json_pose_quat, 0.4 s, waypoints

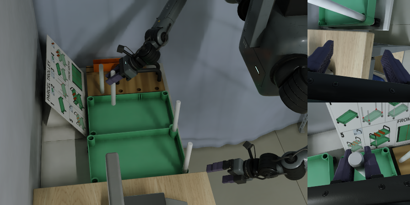R 543 -279 258, 77 -5 -64, -6 -100 0, 23. L 190 190 186, 66 -36 -66, -69 8 -72, 94. Base. Camera 647 996 1519, -16 -66 -74, -98 17 6
{"right": {"position": [0.543, -0.279, 0.258], "rotation": [0.015, 0.905, -0.028, 0.424], "gripper": 0.023}, "left": {"position": [0.190, 0.190, 0.186], "rotation": [0.163, -0.565, 0.716, -0.377], "gripper": 0.094}, "base": [0.000, 0.000, 0.000]}

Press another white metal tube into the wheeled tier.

{"right": {"position": [0.587, -0.132, 0.263], "rotation": [-0.035, 0.903, 0.075, 0.421], "gripper": 0.000}, "left": {"position": [0.191, 0.190, 0.186], "rotation": [0.163, -0.564, 0.716, -0.377]}}
